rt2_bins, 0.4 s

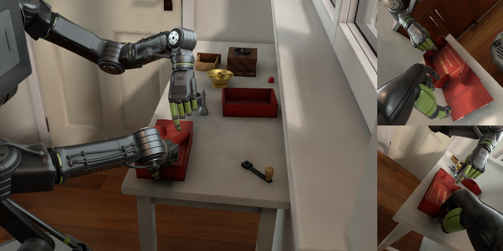R 498 -48 22, 0 20 -98, -2 98 20, 0, tips 16 41 122, 16 57 124, 7 45 63, -10 43 56, -22 42 51. L 520 157 72, 11 10 -99, -4 99 10, 47, tips 14 -5 123, 15 -90 124, 6 -44 74, -10 -40 66, -21 -39 60. Base. Camera 719 -895 663, -14 85 -50, 99 17 0

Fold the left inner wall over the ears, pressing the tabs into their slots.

0 128 128 128 128 128 128 255 128 128 128 128 128 128 128 128 128 128 128 128 128 128 128 76 158 125 127 143 130 131 128 128 128 128 129 128 128 128 128 128 128 128 128 128 128 128 128 128
